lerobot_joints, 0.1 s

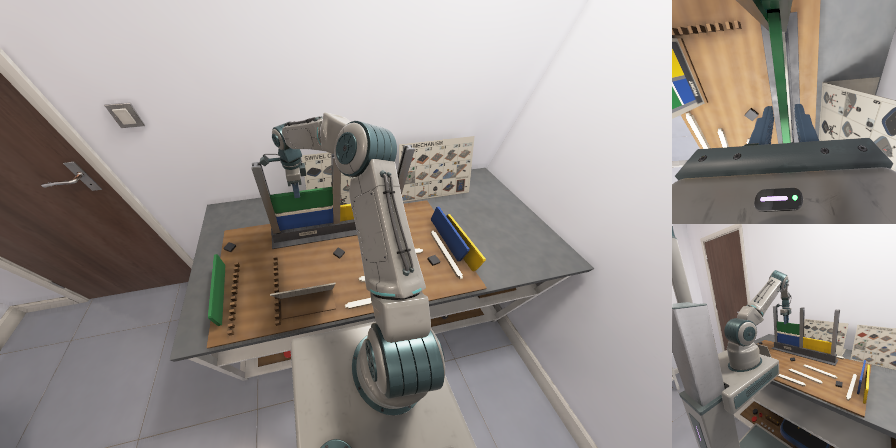R joints 3 50 32 71 -27 67 -60, 671 153 286, 0 -1 -100, 100 0 0, 28. Torso joints 606. Base. Head -11 49. Camera 0 135 854, 64 -13 -76, -20 -98 0
{"j1.pos": 3.3, "j2.pos": 49.9, "j3.pos": 32.2, "j4.pos": 70.5, "j5.pos": -26.8, "j6.pos": 66.9, "j7.pos": -60.1, "grip.pos": 25, "t1.pos": 606.3, "forward.pos": 0.0, "left.pos": 0.0, "turn_left.pos": 0.0, "pan.pos": -11.4, "tilt.pos": 49.2}

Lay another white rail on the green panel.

{"j1.pos": 3.2, "j2.pos": 47.9, "j3.pos": 32.9, "j4.pos": 67.8, "j5.pos": -25.6, "j6.pos": 71.3, "j7.pos": -61.1, "grip.pos": 25, "t1.pos": 606.3, "forward.pos": -0.1, "left.pos": 0.0, "turn_left.pos": 0.0, "pan.pos": -11.3, "tilt.pos": 49.2}
